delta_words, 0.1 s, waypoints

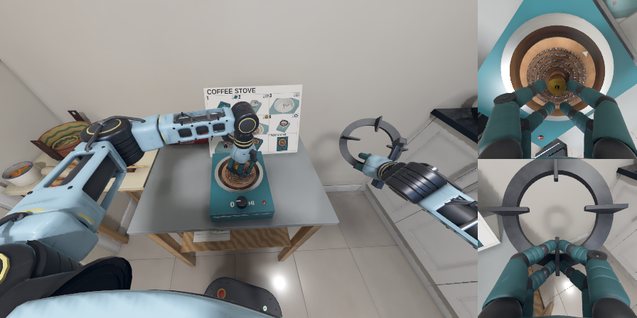R 437 412 353, 32 58 75, 92 0 -39, 0, tips 18 -7 131, 19 7 130, -19 8 130, -19 -7 130. L 13 462 360, 0 100 0, 67 0 74, 29, tips 19 21 131, 19 -24 131, -19 -11 130, -19 12 129. Base. Head 14 48. Camera 560, 0 74 67, 100 0 0

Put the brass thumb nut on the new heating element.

R left 1 up 1 tipaway 0 open 1t500531478i500457458m500457459r500543460 L right 5 away 15 ccw 51 open 4t499503500i500501500m500488501r500512502 B500500500 E497497
